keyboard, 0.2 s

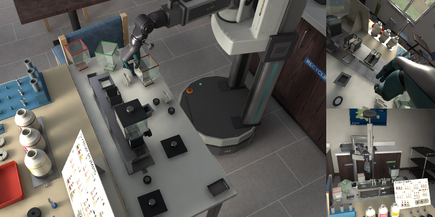R -150 1055 1034, 16 99 4, -91 16 -39, 12, tips 15 34 122, 23 61 122, 6 61 123, -8 31 78, -19 32 70. Base. Camera 1322, -1 80 60, 100 1 0

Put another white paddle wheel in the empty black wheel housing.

> d24 f31 w1 i1 q1 l3
